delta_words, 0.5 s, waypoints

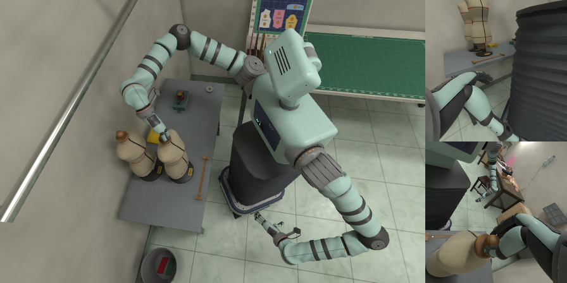R -211 702 393, -1 100 1, 61 2 -79, 21, tips 14 21 105, 18 54 105, 3 55 105. L 252 1059 126, 25 75 62, 93 0 -37, 81, tips 12 24 95, 18 -102 96, 3 -102 98. Base. Camera 1134, -2 89 46, 100 2 0

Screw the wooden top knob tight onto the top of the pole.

R right 1 near 1 tipnear 1 cw 43 close 15t503519495i499488496m500494498 L right 0t499500500i500500499m500500500 B500500500
